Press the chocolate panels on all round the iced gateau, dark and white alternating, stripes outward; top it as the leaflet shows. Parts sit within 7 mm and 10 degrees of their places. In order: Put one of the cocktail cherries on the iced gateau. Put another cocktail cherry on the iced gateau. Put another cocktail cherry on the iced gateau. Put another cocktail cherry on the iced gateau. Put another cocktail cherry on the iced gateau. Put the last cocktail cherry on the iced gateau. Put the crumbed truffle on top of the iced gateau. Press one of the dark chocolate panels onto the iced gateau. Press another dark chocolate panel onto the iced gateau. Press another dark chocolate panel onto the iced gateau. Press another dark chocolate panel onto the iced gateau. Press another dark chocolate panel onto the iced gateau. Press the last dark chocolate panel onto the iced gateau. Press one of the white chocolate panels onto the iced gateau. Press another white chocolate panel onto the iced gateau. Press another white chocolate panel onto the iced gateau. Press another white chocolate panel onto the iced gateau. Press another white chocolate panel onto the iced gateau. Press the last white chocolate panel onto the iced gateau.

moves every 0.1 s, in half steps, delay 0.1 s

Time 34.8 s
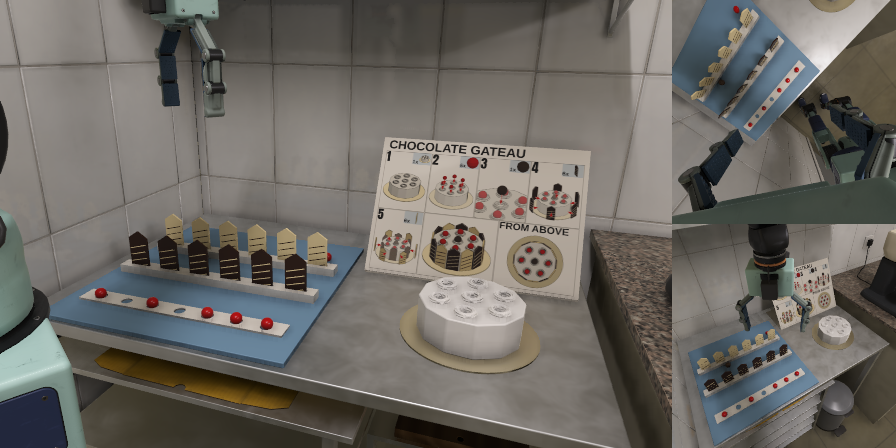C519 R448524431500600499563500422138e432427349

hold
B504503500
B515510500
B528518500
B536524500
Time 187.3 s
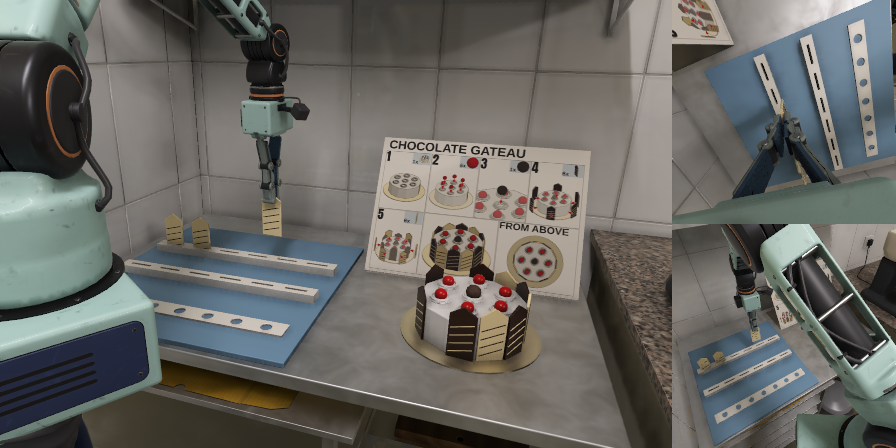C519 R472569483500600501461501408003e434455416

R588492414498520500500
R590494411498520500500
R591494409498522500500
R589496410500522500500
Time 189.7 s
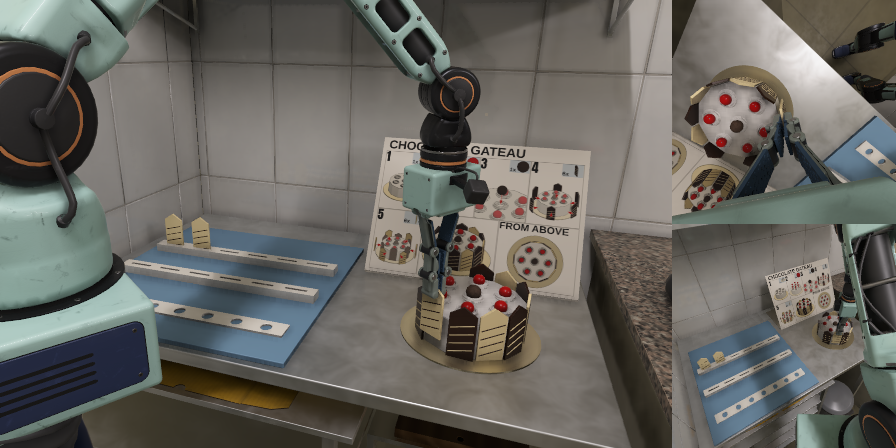C519 R538587417501600501418502442003e475456403

R505514503e506514509
R507504504
R507502506500498500500
R505500505
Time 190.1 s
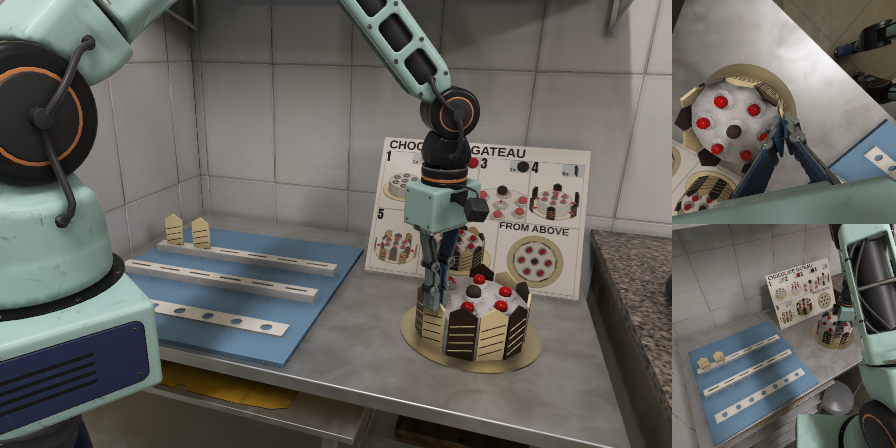C519 R540591418502600502418502442003e476459405

R503500503
R503498503
R505498503
hold
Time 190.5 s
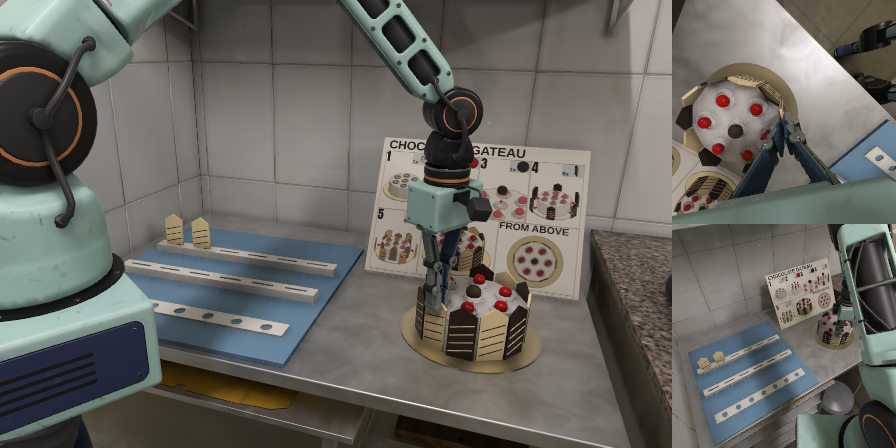C519 R540591419501600501419501442003e477460406

hold
hold
R502500502500500500510
R502500502500500500506
hold
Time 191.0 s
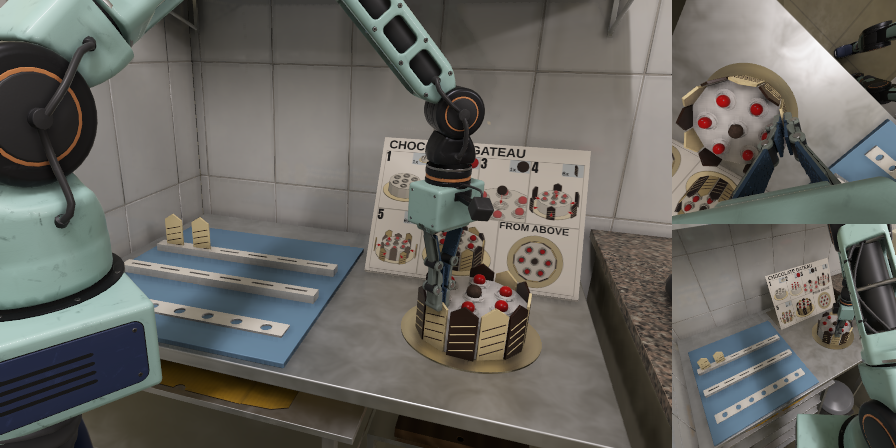C519 R541591419501600501419501442004e477461406

hold
hold
hold
R497502497
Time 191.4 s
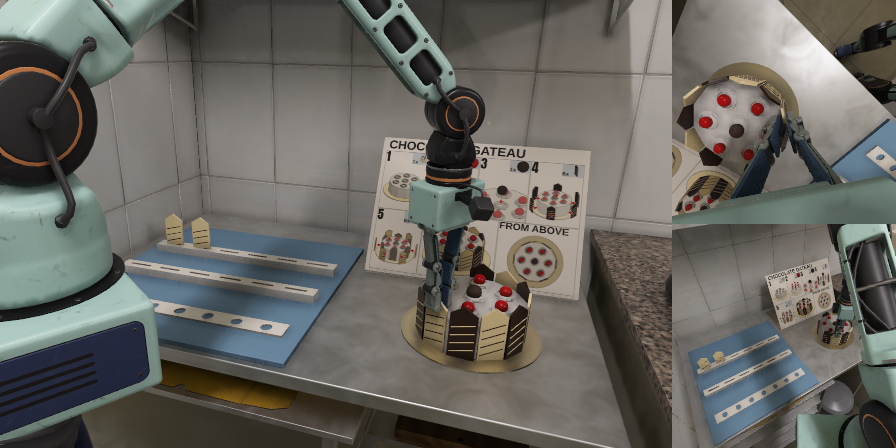C519 R541591419501600501419501442012e477461406

R493502494
hold
R498500500
hold
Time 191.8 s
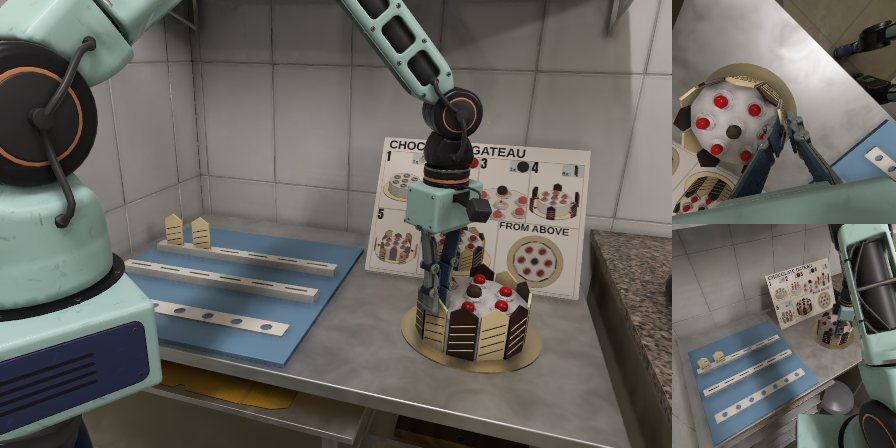C519 R540591418501600501419501442012e477460406

hold
R500500500500500500488
hold
hold
hold
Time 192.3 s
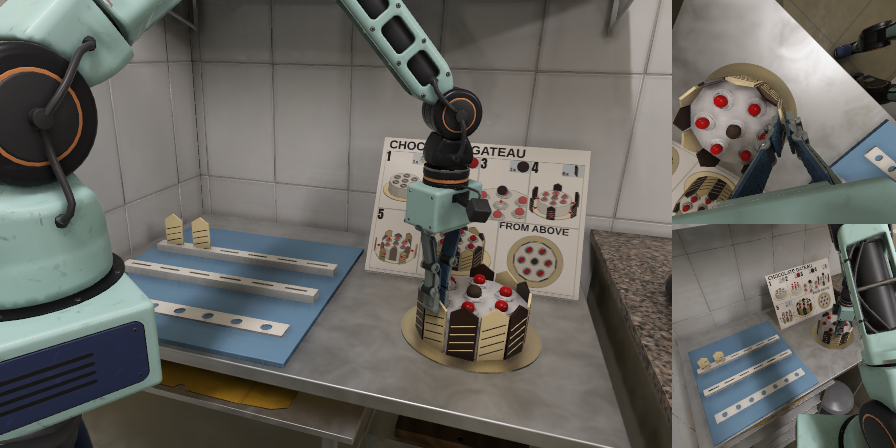C519 R540591419501600501419501442004e477460406

hold
hold
hold
hold
R502496500
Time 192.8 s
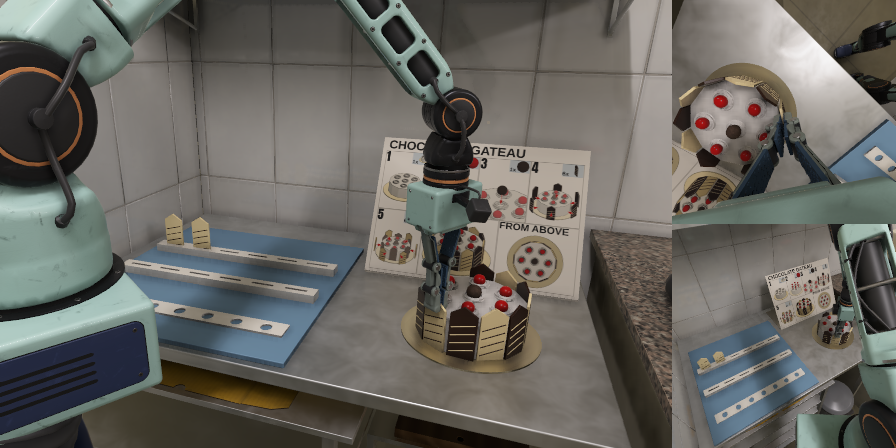C519 R540591419501600501419501442003e477460406

R502494500502500498500
R504496501
R503496503500500500500
R505500503
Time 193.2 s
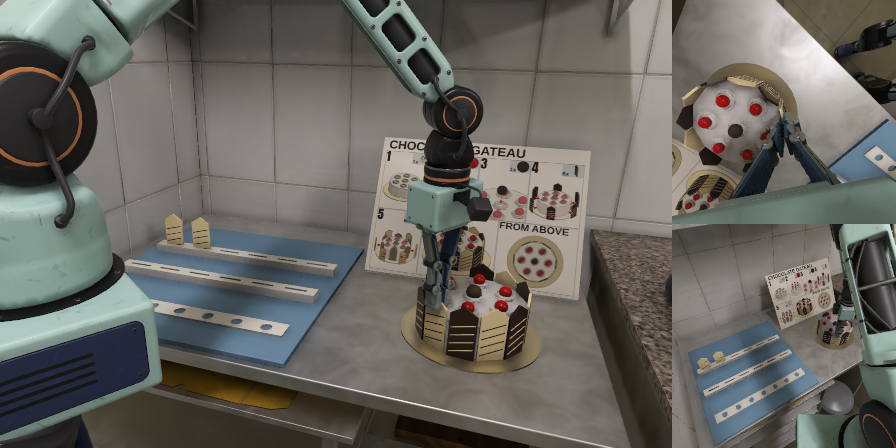C519 R540591419501600502419502442003e477460405

hold
hold
hold
hold
R502500502500500498510
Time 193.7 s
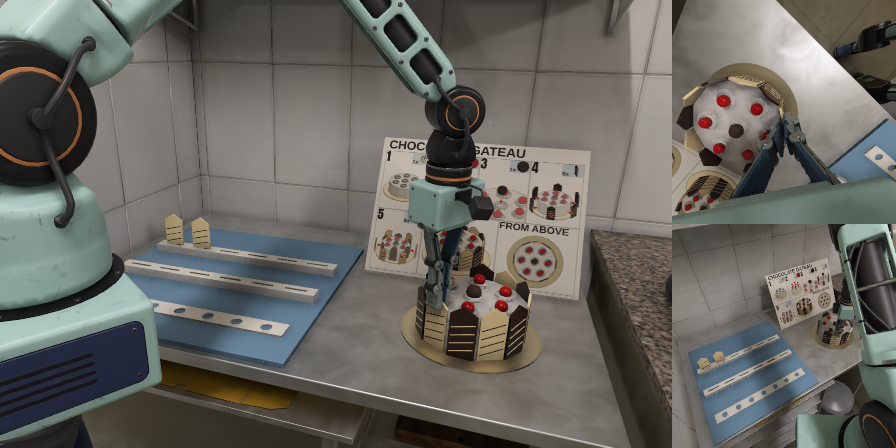C519 R541591419500600501419501442003e477460406

R502500502500500498506
hold
hold
hold
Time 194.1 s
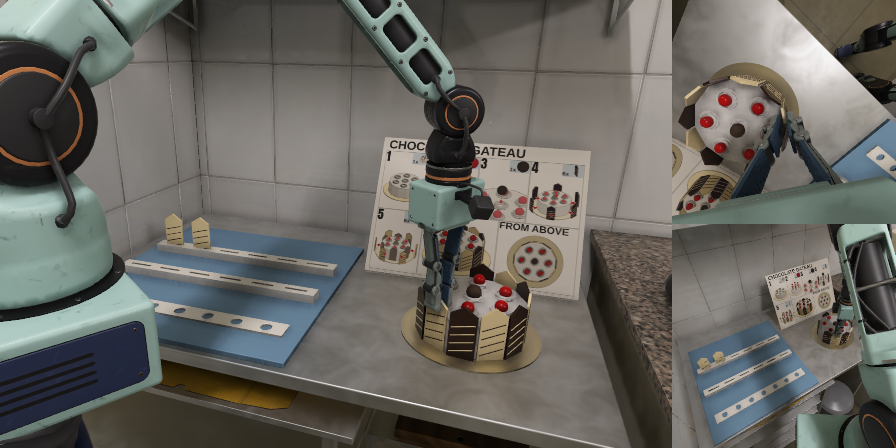C519 R541591419501600501419502442012e477460406

hold
R496470499
R487440503
R455442529500494500500
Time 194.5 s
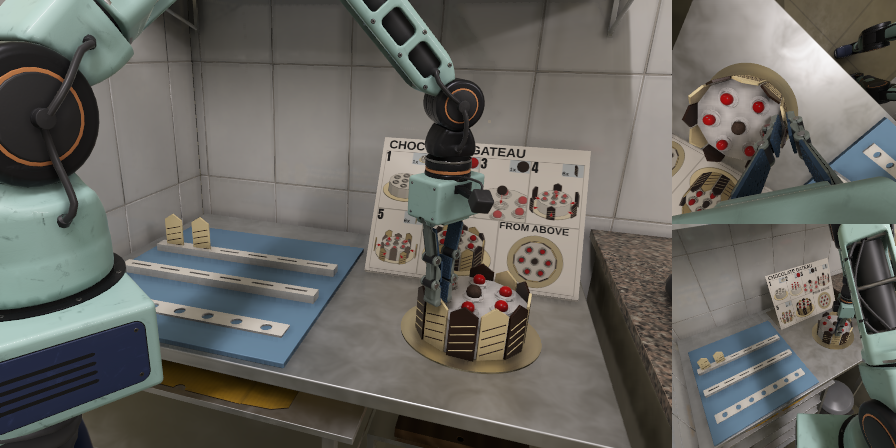C519 R540586419501600501419502442012e476459405

R422464559500486500500
R402482575500484500500
R400490577498484502500
R403494573498484502500
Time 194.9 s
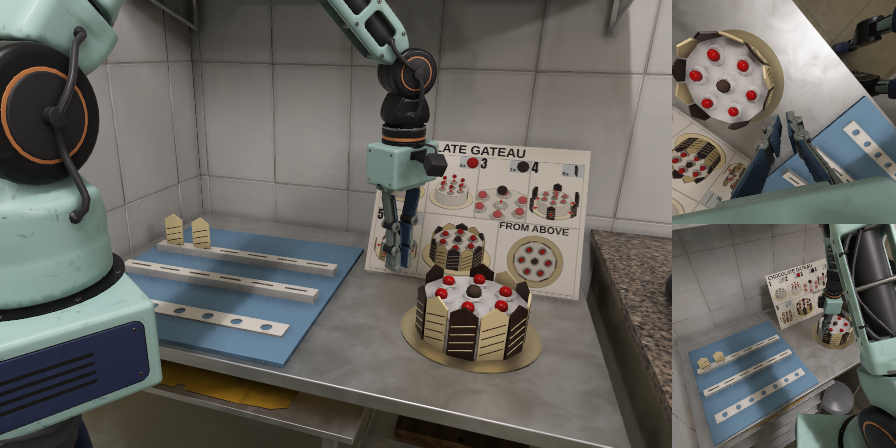C519 R523579432502600502425502434012e463451405

R400496577500484502500
R400496577500484500500
R400496575500484500500
R400498575500484502500e441506516
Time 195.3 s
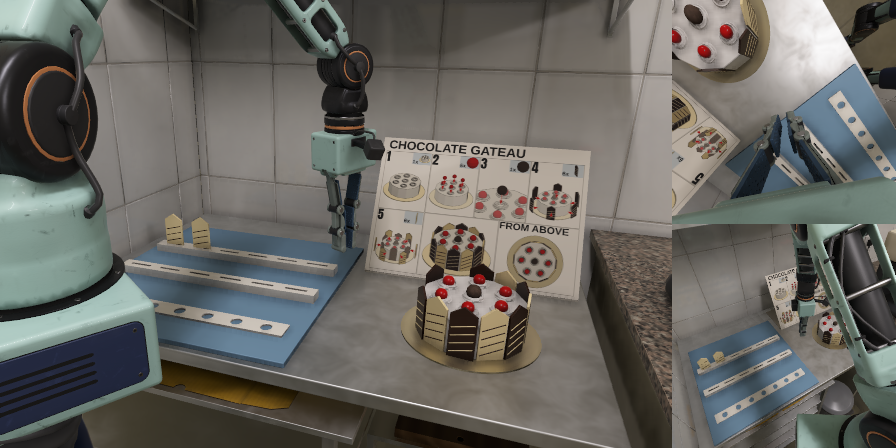C519 R502578448501600501433502425012e450449408

R402498575500484502500
R400496577500484502500
R403496573502484500500
R403498573502484500500
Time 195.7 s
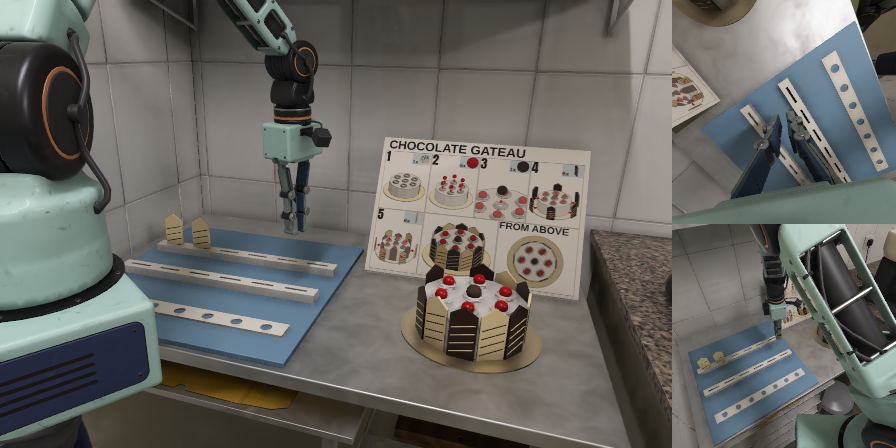C519 R480577465501600500443501418012e437451412

R400498575500484502500
R402496575500484502500
R402496575500484500500
R401498573500484500500
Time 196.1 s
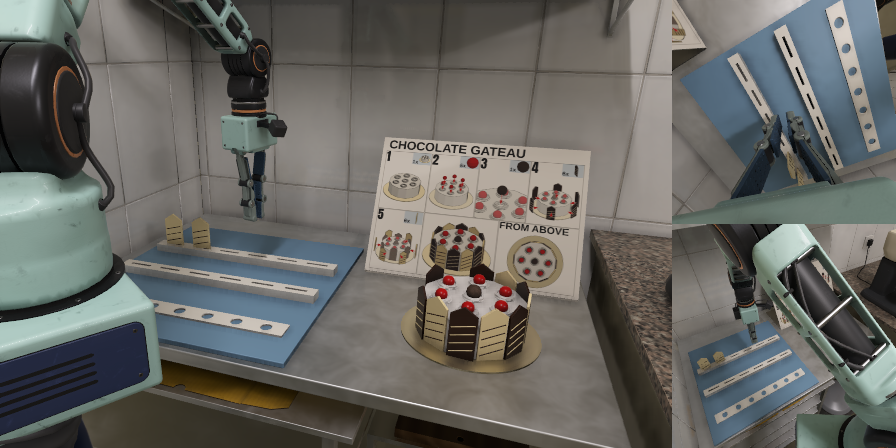C519 R459576481500600500453500412012e427456416

R401500573502484500500
R400500575502484502500
R405502572500484502500
R424510558500488500500
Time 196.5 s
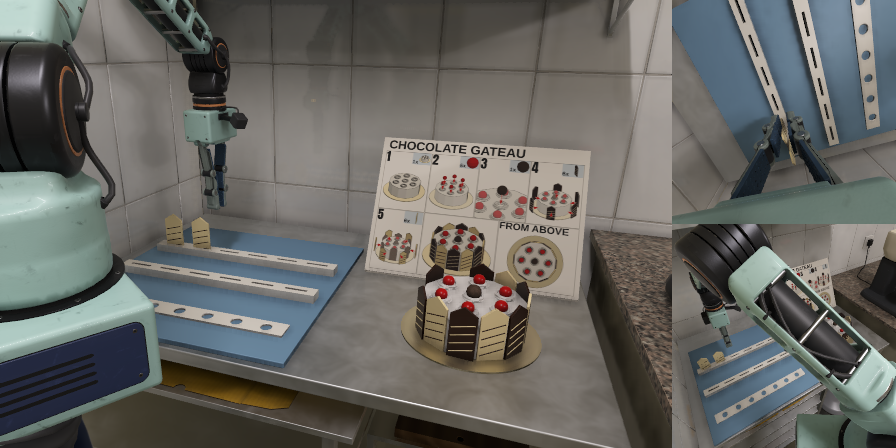C519 R437576497500600500465500407012e419464421

R444516541502492500500
R473510523
R492502507502498502500
R502500500
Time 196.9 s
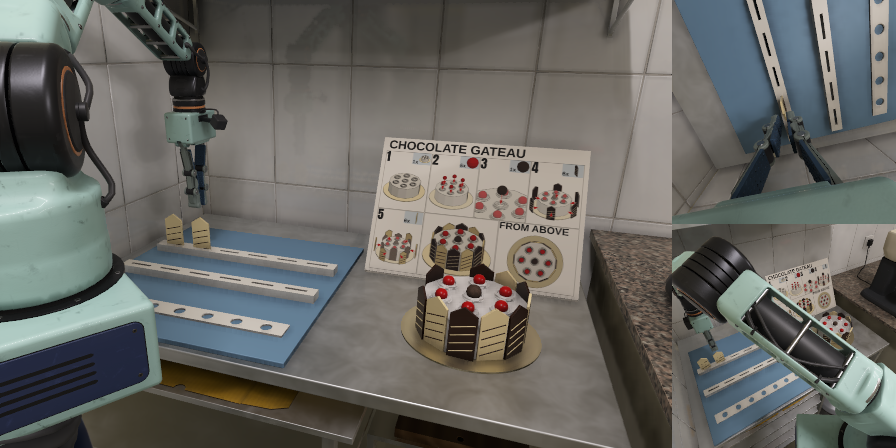C519 R427579505501600499469500405012e415473425

hold
R500504500
R502520500
R502538500
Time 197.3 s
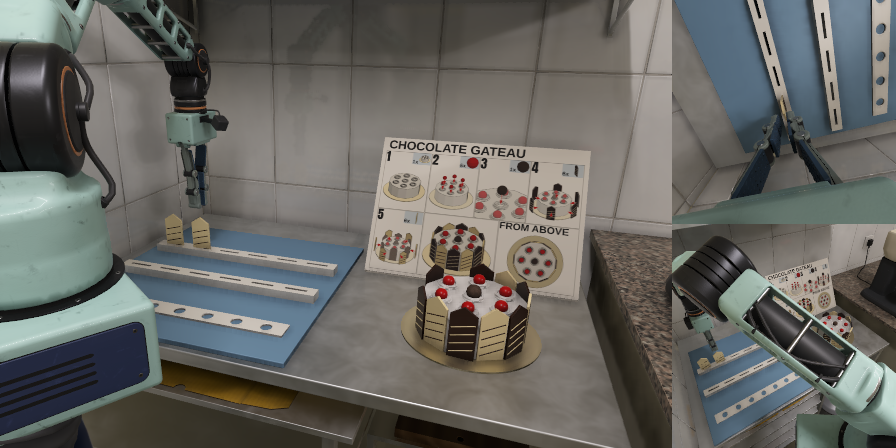C519 R428579505500600500470500405012e416473425

R502542500
R500536500e490520508
R500528500e491516506
R500520500e497510503
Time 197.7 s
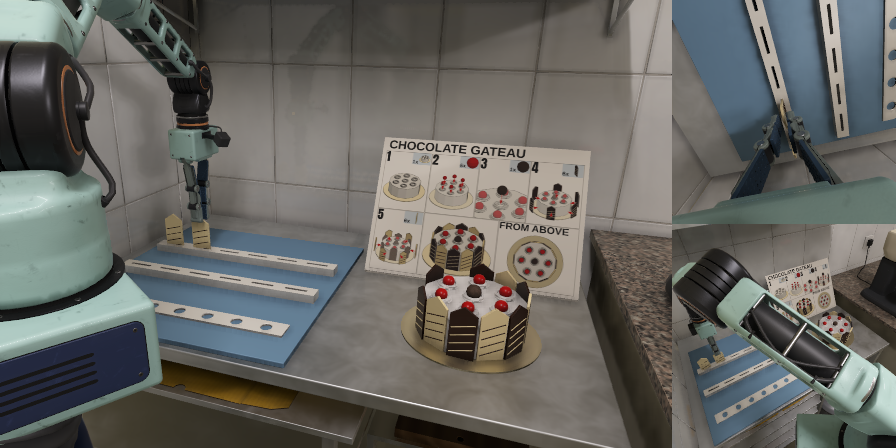C519 R428588505500600500470500405012e415478428

R502510500
hold
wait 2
R500500500500500500488
hold
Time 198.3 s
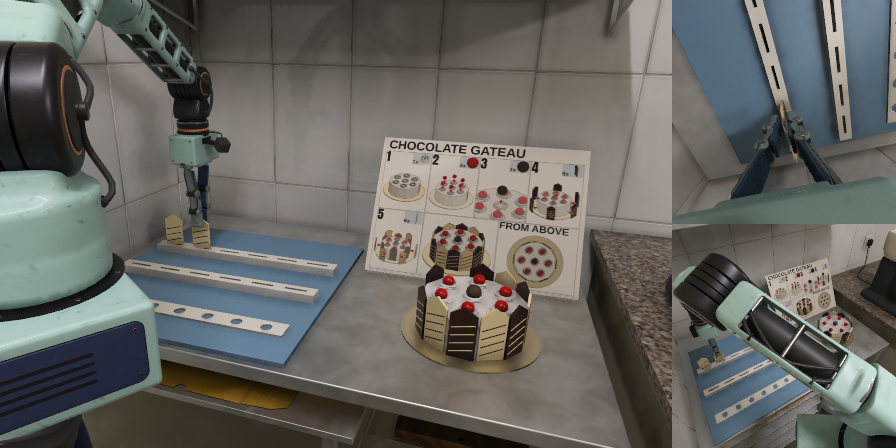C519 R428590505500600500470500405012e415479428

hold
hold
hold
hold
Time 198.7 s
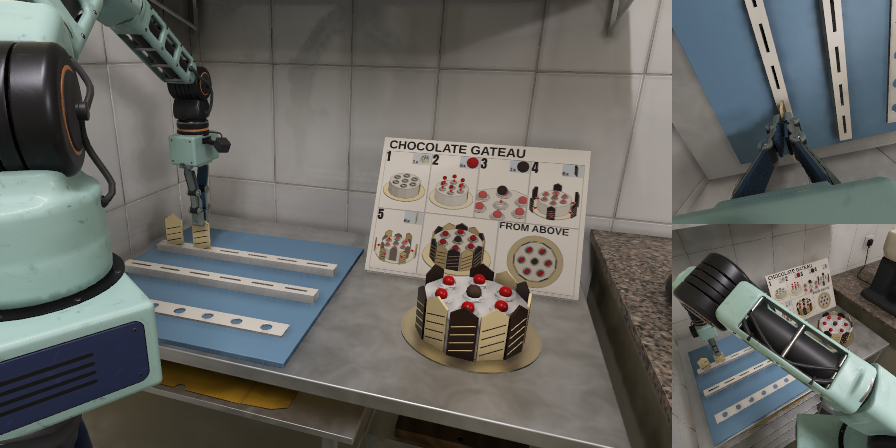C519 R428590505500600500470500405003e415479428

R500482500
R500452500
R518426492500486500500
R549414480500462498500
